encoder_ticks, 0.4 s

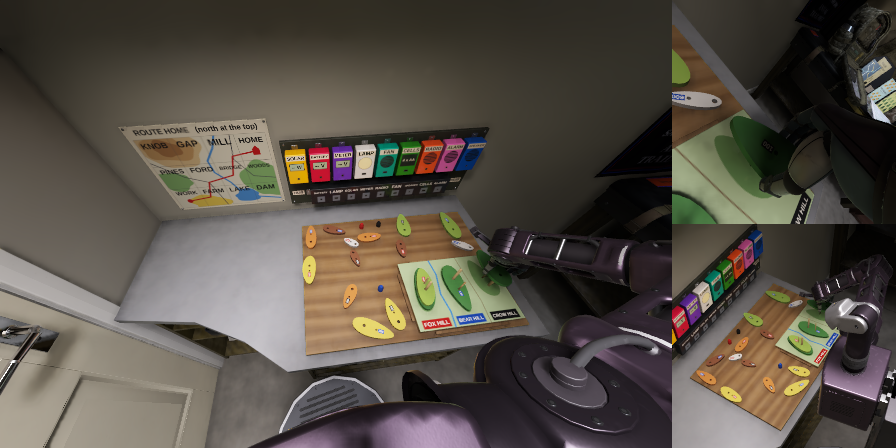R joints 57 90 -100 98 40 -62 123, 296 -563 98, -1 0 -100, 5 -100 0, 51, tips 12 6 104, 18 69 105, 3 71 106, -10 70 102, -23 66 91. Torso joints 784. Base. Head -17 50. Camera 124 -27 680, 62 -19 -77, -29 -96 0
2698,3078,909,3165,2506,1345,3450,51,12,6,104,18,69,105,3,71,106,-10,70,102,-23,66,91,784,0,0,2048,1855,2616

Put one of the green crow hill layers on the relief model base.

2682,3057,898,3142,2495,1365,3473,37,13,25,102,17,59,104,3,65,105,-10,67,102,-23,66,91,784,0,0,2048,1855,2616
